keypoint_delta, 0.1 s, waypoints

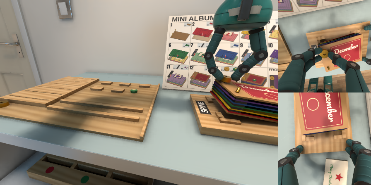R 354 123 222, -36 93 13, 26 -4 97, 114, tips 0 -66 145, 12 65 147, -12 65 147. L 198 61 283, 2 100 0, 89 -2 -46, 14, tips 0 18 145, 12 -14 146, -12 -14 146. Base. Head 30 21. Camera 1019, 0 36 93, 100 0 0

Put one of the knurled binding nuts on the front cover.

R500504499502500506499499497t500503501i500500500m500501500 L498492497490500503510500497t500494498i500504499m500504499 B500500500 E500500
